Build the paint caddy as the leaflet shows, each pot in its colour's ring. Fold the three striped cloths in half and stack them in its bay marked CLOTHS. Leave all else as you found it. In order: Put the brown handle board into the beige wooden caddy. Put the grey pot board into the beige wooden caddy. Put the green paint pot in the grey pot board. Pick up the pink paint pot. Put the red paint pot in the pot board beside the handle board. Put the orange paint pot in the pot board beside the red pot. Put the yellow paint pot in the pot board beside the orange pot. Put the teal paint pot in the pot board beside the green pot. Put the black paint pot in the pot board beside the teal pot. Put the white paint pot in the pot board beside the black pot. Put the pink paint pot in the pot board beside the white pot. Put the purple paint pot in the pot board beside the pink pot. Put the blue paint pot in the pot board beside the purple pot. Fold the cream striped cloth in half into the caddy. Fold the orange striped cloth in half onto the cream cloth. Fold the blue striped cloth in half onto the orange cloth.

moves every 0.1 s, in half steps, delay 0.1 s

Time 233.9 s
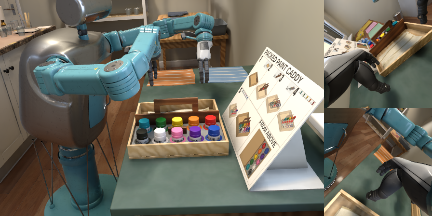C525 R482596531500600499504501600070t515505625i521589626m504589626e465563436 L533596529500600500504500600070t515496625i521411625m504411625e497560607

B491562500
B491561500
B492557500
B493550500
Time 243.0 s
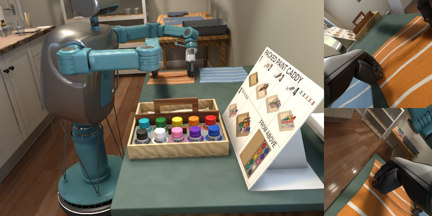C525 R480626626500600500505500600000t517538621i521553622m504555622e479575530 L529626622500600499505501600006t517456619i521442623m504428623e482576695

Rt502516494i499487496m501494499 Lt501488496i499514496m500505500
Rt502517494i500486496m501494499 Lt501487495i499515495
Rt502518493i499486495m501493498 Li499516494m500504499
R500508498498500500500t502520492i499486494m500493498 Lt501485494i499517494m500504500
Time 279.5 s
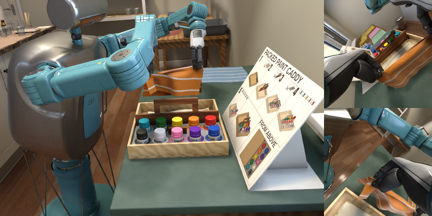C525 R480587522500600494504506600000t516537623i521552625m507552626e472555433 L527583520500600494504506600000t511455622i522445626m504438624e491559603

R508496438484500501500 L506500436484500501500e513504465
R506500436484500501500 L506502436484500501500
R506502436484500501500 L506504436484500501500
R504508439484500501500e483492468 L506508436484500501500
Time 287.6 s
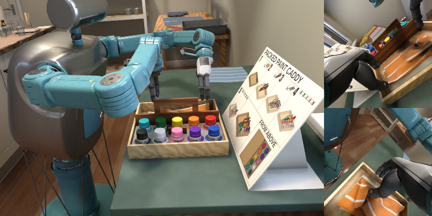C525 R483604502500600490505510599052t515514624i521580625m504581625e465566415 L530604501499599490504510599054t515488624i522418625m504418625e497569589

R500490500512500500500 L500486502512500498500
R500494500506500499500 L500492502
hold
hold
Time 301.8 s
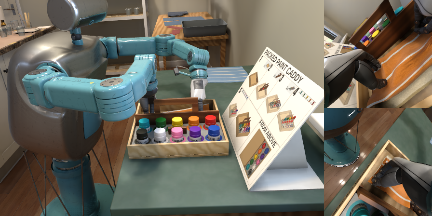C525 R476622482494588453512547587000t514543625i522547625m504548626e464567413 L523622489500600500504500600040t515481624i521426626m504426625e498574578

R495502497500504502500
Li500499499
hold
Lm501500501
hold
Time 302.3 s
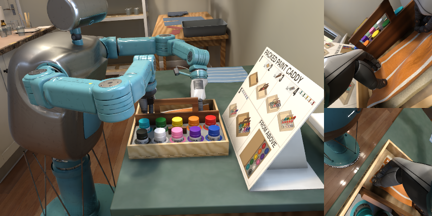C525 R475622481492588454514547587000t514543625i522547625m504548626e464567412 L523622489500600500504500600040t515481624i521425625m504426625e498574578

Lt500497500i500500501m500501500
Lt500493499i500503500m500502499
Lt500492499i500505500m500503499
Lt500495500i500503500
L500504502t500499500
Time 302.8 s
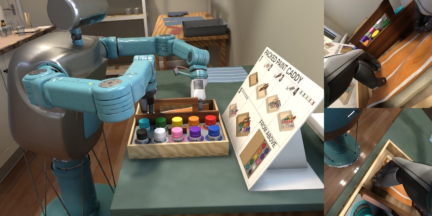C525 R475622481492588454514547587000t514543625i522547625m504548626e464567412 L523622489500600500504500600031t515474623i521428625m504428625e498574578

hold
Lt500501500
Lt500501501
Lt500502501m500501501
hold
hold
Lm500501500
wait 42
R500492500t503520493i497489495m500493496 L500500502
R500484502502500500500t504529488i497483492m501490494 L500494502
R503472504504500497500t505532485i498481490 L502484502
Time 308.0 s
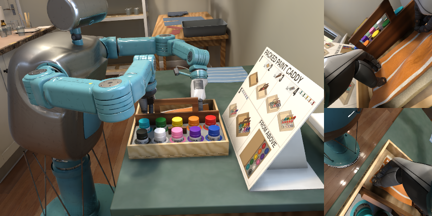C525 R475622481492588454514547587000t513543625i521548625m504548626e464567412 L523622489500600500504500600032t515476624i521428625m504429625e498574578

R503464506504498497500t507532486 L502476502t500505500i500497500m500496500
R502460510508498497500t506522491i500488494m503494495 L500468502
R503458516510496496500t504509497i500495498m502497498 L503464504502500498500t500503500i500498500m500497500
R504464524513496496500t503493500i502507501m501507500 L506464509t500502500i500499500m500498500
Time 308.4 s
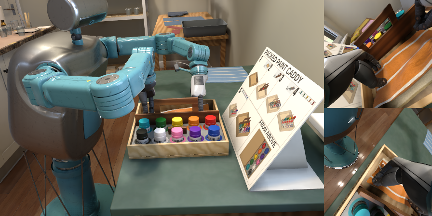C525 R476616482494590456514544589000t512546624i521547625m502547626e463564412 L523618489500600500504500600035t515478624i521427625m504428625e498572578

R505472530517494495500t502498499i503503501m499502500 L506466513499500496500t500502500i500498500m500498500
R505476532519494493500t501492499i502509501m499508500 L509470519499500496500
R507476531517494493500t501496500i501503500m500503500 L512472522499502494500t500503500i500498500m500498500
R507476531517496493500t501492500i500506500m501507500e500494502 L512472522499502494500i500498500
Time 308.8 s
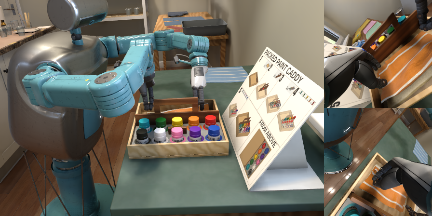C525 R477609488499594466512534593000t513542624i522553626m503552626e463563412 L524611491502600500504500600041t515481624i521425625m504425625e498568580

R505476532519496493500t501497500i499502499m501502499 L512474524501500494500t500503500i500498500m500498500
R505476530519494493500t500493500i499507500m500507500 L512474524501500494500
R505476530519494495500t500498500i500502500m500502500 L512474524499502494500t500502500i500498500m500498500e495482521
R507476531519494493500t501494501i500506500m500507500 L514474526499502494500
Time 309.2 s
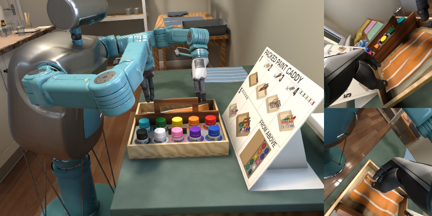C525 R478603496505598481509519598010t514535624i522559626m504559625e463563412 L527604497507600500505499600047t515484624i521422625m504422625e497565584

R505478532517494493500t501498501i500502500m501502500 L512474524501500494500t500502500i500498500m500498500
R505480528515494493500t501493500i499507499m500507499 L510476521501500494500
R506484523513496496500t500499500i499501500m500501500 L509480519
R505488517512498496500t500494500i500506500m500506500 L509486515499500496500
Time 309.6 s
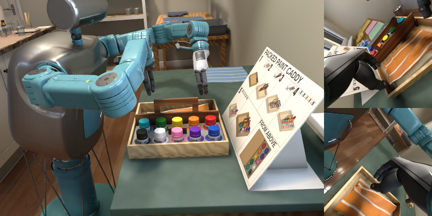C525 R480598503511599494506506600020t515530625i521564626m504564625e464564413 L530599502512599500505499600050t515486624i521421625m504420625e496562588

R502492512508498497500t500490500i500510500m500510500 L506490509
Rt500486500i500514500m500514500
hold
hold
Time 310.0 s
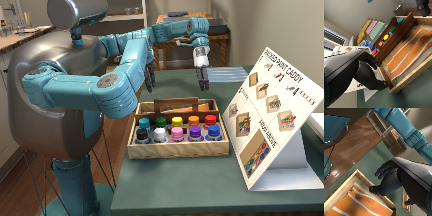C525 R480596506513599500504500600035t515522625i521572625m504572625e464565414 L531596504514599500505499600051t515486624i521420625m504420625e496561590

hold
hold
Rt500499500
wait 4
B500502500
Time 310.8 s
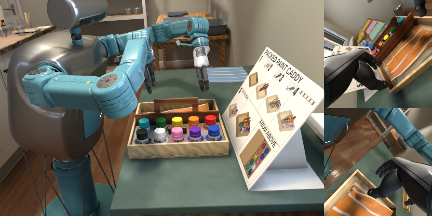C525 R480596506513599500504500600052t515513625i521580625m504580625e464565414 L531597504514599500505499600051t515486624i521420625m504420625e496561590

B500507498
B500516496
B500526494
B501535493
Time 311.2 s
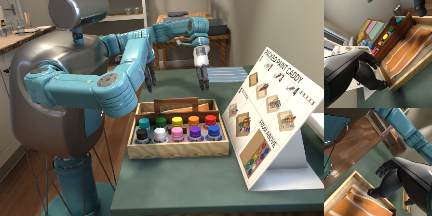C525 R481596510513599500505500600052t515513625i521580625m504580625e464565416 L532597507514599500506499600051t515486624i521420625m504420625e497561593

B501543491
B501551489
B501557487
B502561486
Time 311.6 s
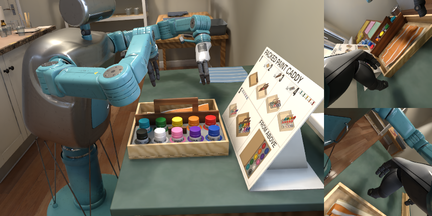C525 R484596524513599499507500600052t515513625i521580625m504580625e465565432 L535597520514599500509499600051t515486624i521420625m504420625e502561607

B502564486
R502500500 B502566485
B501567485
B501565485
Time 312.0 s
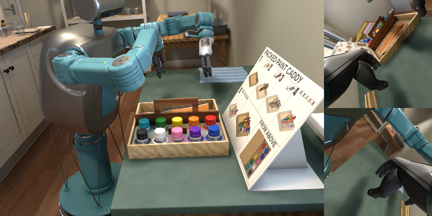C525 R491596550513599499512500599052t515513625i521580625m504580625e467565456 L541597544514599499514499599051t515486624i521420625m504420625e512561630

B502562486
B502558487
B501553489
B501546490
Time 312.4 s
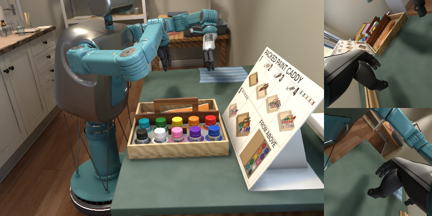C525 R497596570513599498516500599052t515513625i521580625m504580625e470565480 L547597562513599498518499598051t515486624i521420625m504420625e522561651

B501538491
B500530493
B500521496
B500511498
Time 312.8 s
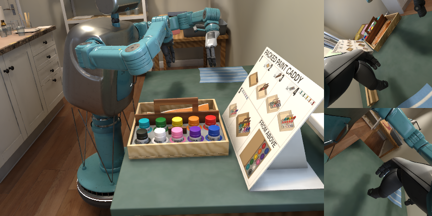C525 R502596585512599498519500598052t515513625i521580625m504580625e472565495 L552597576513599498520499598051t515486624i521420625m504420625e529561665

hold
hold
hold
hold
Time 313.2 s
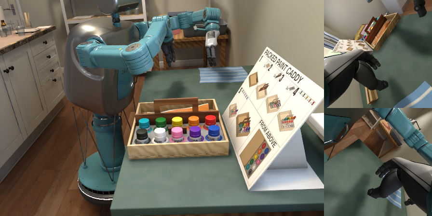C525 R503596586512599498519500598052t515513625i521580625m504580625e472565497 L552597577513599498521499598051t515486624i521420625m504420625e530561667

hold
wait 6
R507502505 L507504505
R514506512 L514506514
R526512520500498500500 L526510524500498500500
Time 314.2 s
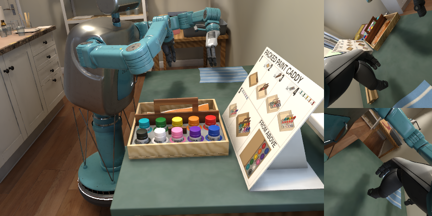C525 R504596587513599498519500598052t515513625i521580625m504580625e473565498 L553597577514599498521499598051t515486624i521420625m504420625e530561667

R535516527 L534514531i500499500m500499500
R544520535500498500500 L543520537500496500500
R551522540500498500500 L550524542
R554524542500496502500 L555524548498496500500
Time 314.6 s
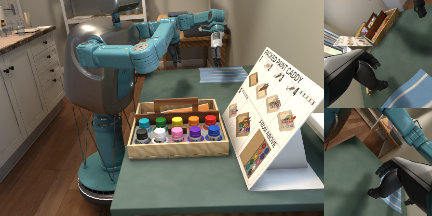C525 R510599592512599498518500598052t515513625i521580625m504580625e478567504 L559600583514599498519499598052t515486624i521420625m504419625e530564671

R554524542m500501500 L553522548t501501500
R554522542 L552522546500496500500e498510514
R554522542502498498500 L552524546e498508511
R554524542502496500500 L552522546500496498500e499510508
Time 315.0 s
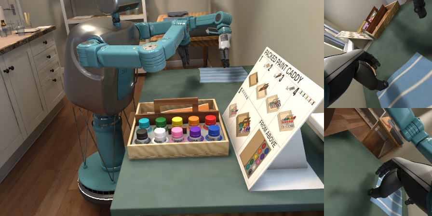C525 R522604601511599498516500599052t515513625i521580625m504581625e485570515 L571605593513599497517500599052t515487624i521420625m504419625e530568675

R554524542500496500500 L552522546e499512506
R554524542 L552522546498496500500e500512500
R553524540500498500500t500499500i500501500 L552524546i500499500e501512494
R554522542e517492564 L552522546500498500500
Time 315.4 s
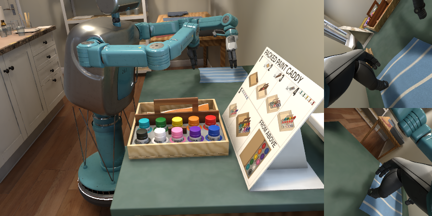C525 R533610611511599498514500599052t515513625i521580625m504581625e490573528 L582610604513599497514501599053t515487624i521420625m504419625e530570676

R552524542500498500500e513480567 L552524546500496500500
R551524540500498498500e510486569 L550526544
R549528537502498498500e506504572 L545528539500498498500
R535536525 L535536529500498498500
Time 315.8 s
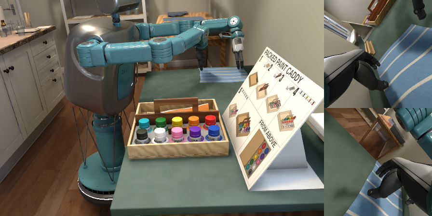C525 R544615620510599498512500599054t515513625i521581625m504581625e492571543 L593615614513599496512502599053t515487624i521419625m504419625e531572672

R519540515 L521540519
R510534509 L510534511
R505522505 L505524505
R502512502 L502512502
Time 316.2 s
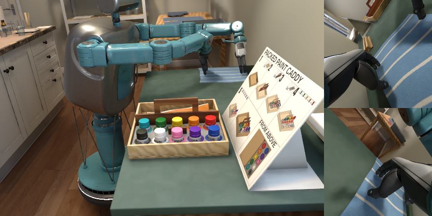C525 R549622624510599499511500599054t515513625i521581625m504581625e492575551 L598622618514599496511502599053t515487624i521419625m504419625e531575666

hold
hold
hold
L500502500
R500504500 L500504500
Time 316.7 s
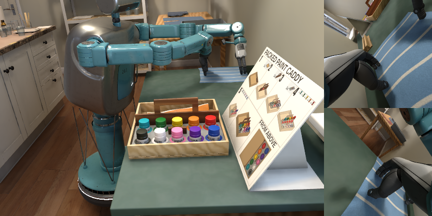C525 R549624624511599499511500599054t515513625i521581625m504581625e492576552 L598624618514599496511502599053t515487624i521419625m504419625e531576666

R500506500 L502508500
R500506500 L502508500
R502506500 L500510500
R502506500 L500508500
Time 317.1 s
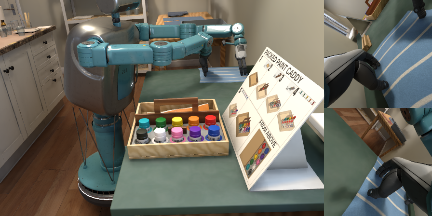C525 R549625624511599499511500599054t515513625i521581625m504581625e492576552 L598625618514599496511502599053t515487624i521419625m504419625e531576665

R500506500 L502510500
R502508500 L502512500
R502508500
R502510500 L500510502t499500500
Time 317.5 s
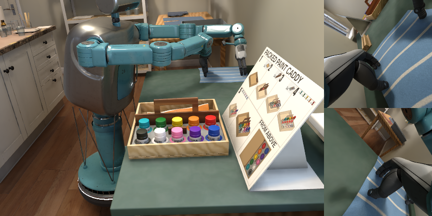C525 R549626624511599499512499599054t515512625i521581625m504581625e492577552 L598625618514599497511502599054t515488624i521419625m504419625e531576664

hold
hold
R502508500t501500500 L502512502
hold
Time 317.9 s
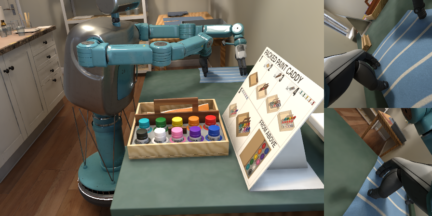C525 R549626624511599499512499599054t515512625i521581625m504581625e492577552 L598625618514599497511502599053t515488624i521419625m504419625e531577664

Ri501501500 Li500500501
hold
hold
hold
hold
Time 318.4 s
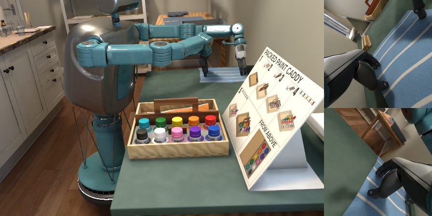C525 R550626624511599499512499599054t515512624i521581625m504581625e492577552 L598625618514599496511502599053t515488624i521419626m504419625e531577664

Rt500505500i500495500m500495500 Lt500495500i500505499m500505500
L502510502
Rm500495500 Lm500505500
Rt500501500i500495500m500495500 L502512500t500495500i500505500m500505500
Rm500495500 Lm500505500
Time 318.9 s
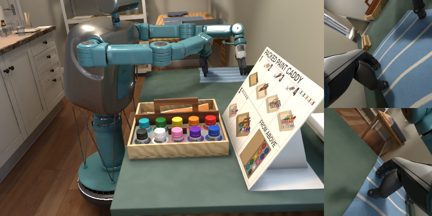C525 R550626624511599499512499599051t515512625i521580625m504576625e492577552 L598625619514599497511502599048t515486624i521423625m504424625e531576664

Ri500499500m500495500 L500510500i500504500m500505500
R502510498m500495500 Lt500494500i500505500m500505500
Rt501501500m500495500 Lm500505500
R502508498m500495500 L502512500i500505500m500505500
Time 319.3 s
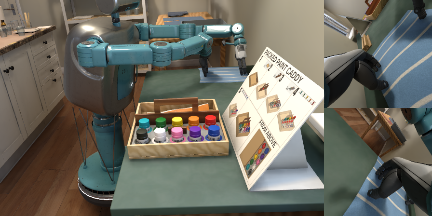C525 R549626624511599500512499599048t515512624i521579625m504570625e492577552 L598625618514599497511502599044t515486624i521424625m504430625e531577664

Rm500495500 Lt500494500i500505500m500505500
Ri500499500m500495500 Li500503500m500505500
R502510498m500495500 Lt500493500i500501500m500505500
Rm500495500 Lm500505500
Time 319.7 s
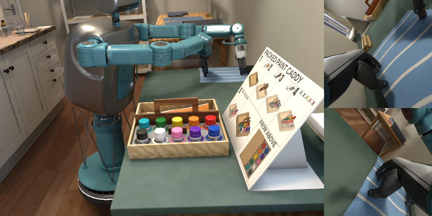C525 R549626624511599500512499599045t515512624i521580625m504564625e492577552 L598625618514599496511502599039t515485625i521425626m504436625e531577664

Rm500495500 Lt500493500m500505500
Rm500495500 L500512500t500492500m500505500
Rm500495500 Lm500505500
R502508500m500495500 Lt500491500m500505500
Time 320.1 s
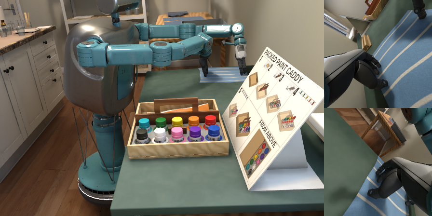C525 R549626624511599500511499599042t514512624i521580625m504558625e492577552 L598625618514599497511502599035t515484625i521424626m504442625e531576664

Rm500494500 L502512498500500502500t500490499m500505500
Rm500494500 Lt500489499m500505500
R502510498m500494500 L502510498t500489499m500505500
Rt501507500i500497500m500498499 Lt501491500m500505500
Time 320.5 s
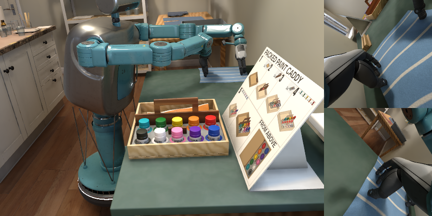C525 R549626624511599499511499599039t515512624i521580625m504552626e492577552 L598625618514599497511501599030t514481625i521424626m504447626e531576663

R502508498t502519498i500489499m501496497 L500510500500500500500t501492500
Rt502530494i500482497m501493495 L502512500t501491499
Rt503532492i500479496m501492496 Lt501489499
R502508500t502524493i500483496m500491497
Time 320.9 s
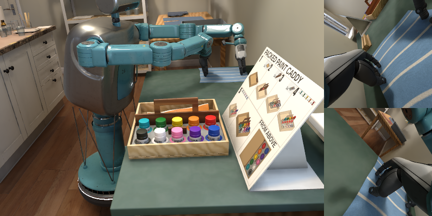C525 R549626624511599499512499599019t515525623i521572625m505546623e492577552 L598625619514599497511501599021t514474626i521424626m504453626e531576664

Rt501513496i500488497 L500510498t501489499
R502506498i500492498 Lt501488499
R502508498t500509497i499491498m500497498 Lt501489499
Rm500499499 Lt501488499
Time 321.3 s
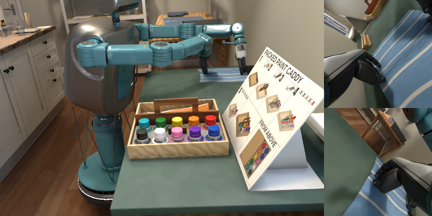C525 R550626624511599499512499599000t518543619i521560622m505539621e492577552 L598625619514599498511501599017t514471626i521425626m504453626e531576664

Rt500510496i499490497 Lt501487498
Rt501511496i500489497 Lt501486498
R504510497 Lt501487498
Rt501511495 Lt501488498
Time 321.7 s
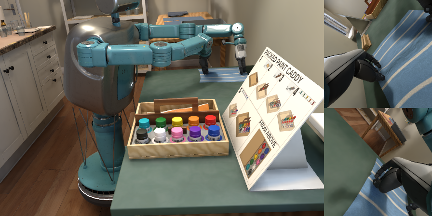C525 R549626624511599500511499599000t517544619i520559623m505538620e492577552 L598625619514599498511501599011t514466626i521425626m504453626e531576664

Rt501512495i500488496 L501512496t502489497i500505499m500502499
R502510498 Lt503479492i500512498m500506497
R502508498i499488496 Lt504467486i500520495m501509494
L499510494t504467485i499518495m501510494
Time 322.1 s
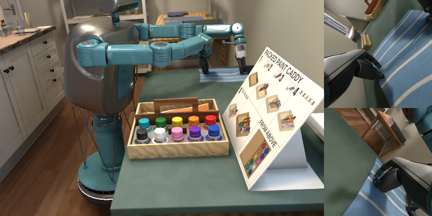C525 R550626624511599500512499599000t518545620i521559623m505538620e492577552 L599625619514599498511501599002t514459626i521430625m504453626e531576664

R502510498498498500500 Lt502478489
L500508500m501502499
L502510500
R502508498 L502512500
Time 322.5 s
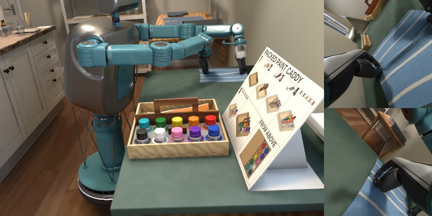C525 R549626624511599500511499599000t517545620i521559624m505538620e492577553 L598626618514599497511502599000t516447622i520433624m505461621e531577664

hold
R504510497
hold
hold
R502508498
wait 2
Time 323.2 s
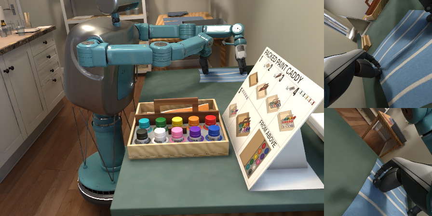C525 R549626624511599500511499599000t517545620i520559624m505538620e492577553 L598626618514599496511502599000t516447622i520433624m505461621e531577664

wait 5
R502504498 L502508500
R502498498 L502502500
R502488498 L500490500
R500478498i500488495 L498480500
R498472500t500505498i500492497m500501501 L498472498t501486493i500510497m500499501
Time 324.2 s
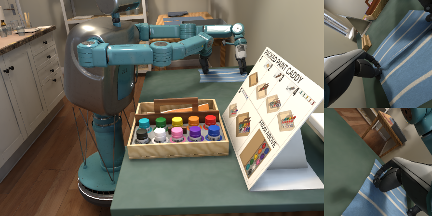C525 R550625624511599499511500599000t517545620i520558624m505538620e492577552 L598625618513599497511502599000t516447622i520433624m505461621e531576664

R500474500t499498501i500497499m500504502 L498472498t500494497i500505499m500497502
R500480500500502502500t499497501i500498499m500504502 L498480500502500500500t500495498m500497502
R500486500t499498501 L498488500
L500494500i500505499
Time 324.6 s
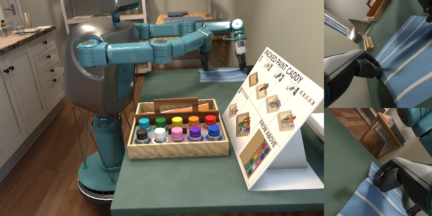C525 R550619624510599499511500599000t517544620i521559624m505541622e492574552 L598619618514599497511501599000t516447622i520433624m505459622e531574666

hold
hold
hold
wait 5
R500492500 L498492498
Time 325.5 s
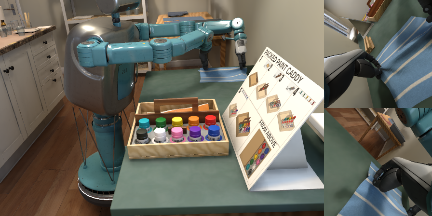C525 R549619624510600499512500599000t517543621i521558623m505541622e493573552 L598619618514599498511501599000t517447622i521433625m505459622e531573666

R498482498 L498482498
R496470499 L498470500
R496460499 L496460499
R496448499e499458496 L495448497
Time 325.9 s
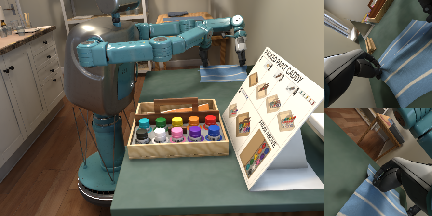C525 R549615624510599499512500599000t517543621i521558623m505541622e493572552 L598615618514599498511501599000t517447622i521433625m505459622e531572666

R493440497e497448494 L493440497
R493438495 L493438497
R491440497 L491440497500502502500
R487446494500500500500 L487446494
